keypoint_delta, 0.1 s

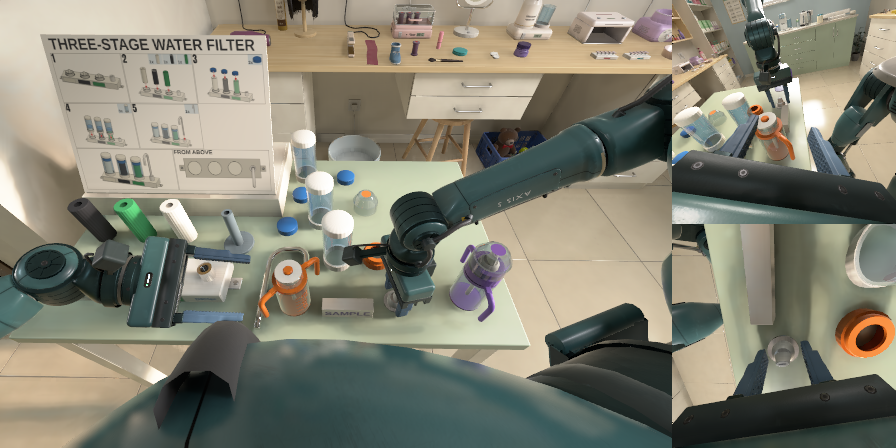R 110 502 251, 2 100 -1, -22 2 97, 46. L -139 379 204, 94 32 9, -5 41 -91, 69. Base. Head -19 50. Camera 519, 0 76 65, 100 0 0

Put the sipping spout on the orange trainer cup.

R500500500 L496511482518470533479494540 B500500500
